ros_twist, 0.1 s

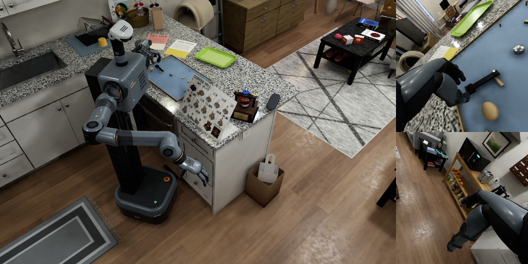R 628 -446 314, 0 0 -100, 100 7 0, 96, tips 16 -13 122, 29 106 123, 6 107 124, -18 107 121. L -144 744 63, 0 -1 -100, -53 -85 1, 31, tips 17 -23 123, 26 -71 124, 6 -71 123, -13 -40 66. Base. Camera 948 -1251 1494, -24 66 -71, 95 32 -2

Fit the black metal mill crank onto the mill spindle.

right_twist: {linear: {x: 0.000, y: 0.000, z: 0.000}, angular: {x: 0.00, y: 0.00, z: 0.00}}
right_gripper: {position: 0.096}
right_thumb: {thumb_x: 0.000, thumb_y: 0.000, thumb_z: 0.000}
right_index: {index_x: 0.000, index_y: 0.000, index_z: 0.000}
right_middle: {middle_x: 0.000, middle_y: 0.000, middle_z: 0.000}
right_ring: {ring_x: 0.000, ring_y: 0.000, ring_z: 0.000}
left_twist: {linear: {x: 0.010, y: 0.018, z: -0.040}, angular: {x: 0.00, y: 0.00, z: -0.18}}
left_gripper: {position: 0.040}
left_thumb: {thumb_x: 0.000, thumb_y: 0.000, thumb_z: 0.000}
left_index: {index_x: 0.000, index_y: 0.000, index_z: 0.000}
left_middle: {middle_x: 0.000, middle_y: 0.000, middle_z: 0.000}
left_ring: {ring_x: 0.000, ring_y: -0.010, ring_z: 0.000}
cmd_vel: {linear: {x: 0.000, y: 0.000}, angular: {z: 0.00}}
